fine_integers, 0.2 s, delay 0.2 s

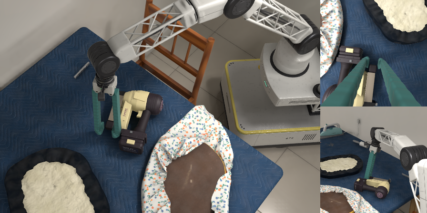R 1013 474 837, 5 15 -99, 96 -29 0, 41. Camera 898 1303 2419, -6 -50 -86, -100 8 2
101294,47357,83715,-24453,-18142,-1935,4084

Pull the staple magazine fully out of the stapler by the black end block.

101298,47367,83737,-24453,-18140,-1939,78
